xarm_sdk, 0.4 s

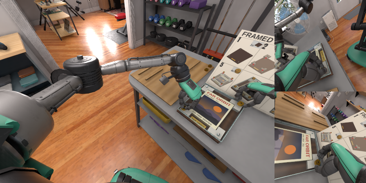R 577 -317 855, 0 2 -100, 90 43 1, 29, tips 15 25 125, 24 68 126, 6 69 125, -10 40 66, -21 39 60. L 475 -70 852, -1 -1 -100, 40 92 -2, 0, tips 27 -39 123, 22 -57 124, 6 -44 119, -10 -43 56, -22 -41 51. Base. Head 19 42. Camera 130 28 1296, 61 25 -75, 33 -94 -4
right.set_servo_cartesian([577.5, -316.8, 855.4, 179.5, -1.0, 115.7])
right.set_gripper_position(256)
right.move_thumb(14.8, 24.7, 124.5)
right.move_index(23.5, 68.5, 125.6)
right.move_middle(5.9, 68.7, 125.4)
right.move_ring(-9.8, 40.4, 66.2)
right.move_little(-21.2, 39.0, 59.7)
left.set_servo_cartesian([475.0, -70.0, 851.6, -179.1, -0.3, 156.3])
left.set_gripper_position(0)
left.move_thumb(27.0, -39.0, 122.7)
left.move_index(21.8, -56.5, 124.3)
left.move_middle(5.6, -44.2, 118.5)
left.move_ring(-10.1, -42.7, 56.3)
left.move_little(-22.1, -41.4, 51.2)
base.move(0.0, 0.0, 0.0)
head.move(19.5, 42.3)

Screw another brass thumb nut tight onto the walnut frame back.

right.set_servo_cartesian([578.6, -316.2, 854.4, 179.9, -0.3, 115.7])
right.set_gripper_position(88)
right.move_thumb(15.3, 34.7, 123.5)
right.move_index(23.5, 60.5, 125.7)
right.move_middle(5.9, 61.2, 125.4)
right.move_ring(-9.9, 40.4, 66.3)
right.move_little(-20.9, 38.6, 60.0)
left.set_servo_cartesian([475.2, -69.3, 855.8, -179.2, -0.1, 156.1])
left.move_thumb(18.3, -39.4, 121.1)
left.move_index(22.7, -59.5, 123.4)
left.move_middle(6.1, -59.9, 123.6)
left.move_ring(-10.1, -41.7, 59.3)
left.move_little(-21.1, -40.9, 53.2)
head.move(19.5, 42.2)
